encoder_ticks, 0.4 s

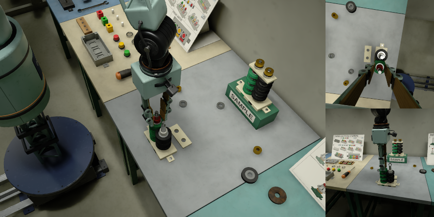R joints 52 41 122 -1 17 -141, 426 -503 145, 0 0 -100, -100 0 0, 39. Torso joints 227. Camera 159 -1014 970, 29 52 -81, 87 -49 0
2636,2510,3437,2038,2245,444,39,227

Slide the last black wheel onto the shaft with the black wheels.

2639,2451,3422,2053,2321,426,70,227
